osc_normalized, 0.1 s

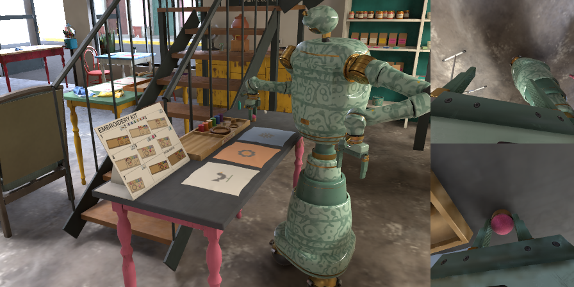R 116 -506 862, -1 -1 -100, -88 -47 1, 44. L 259 402 891, 0 0 -100, 0 -100 0, 110. Base. Camera 1385 1355 1520, -45 -83 -35, -88 48 -2

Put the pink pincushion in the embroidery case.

[0.001, 0.000, 0.048, 0.000, 0.000, 0.000, 0.25, 0.000, 0.000, 0.000, 0.000, 0.000, 0.000, -1.00, 0.000, 0.000, 0.000]
